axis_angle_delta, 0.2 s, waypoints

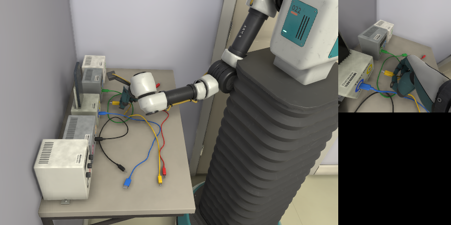R 462 -337 44, 33 -17 -93, -50 -87 -2, 0, tips 17 38 106, 19 55 108, 6 44 64, -10 42 58, -21 41 52. Base. Camera 797 494 786, -42 -63 -65, -87 49 9

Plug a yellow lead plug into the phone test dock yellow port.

position: 1.2 -0.3 -1.1; rotation: 0.30 0.91 -0.27 1.8; thumb: 0.0 0.3 -0.1; index: 0.0 -0.3 -0.2; middle: 0.0 0.0 0.0; ring: 0.0 0.0 0.0; little: 0.0 0.0 0.0
base: 0.0 0.0 0.0
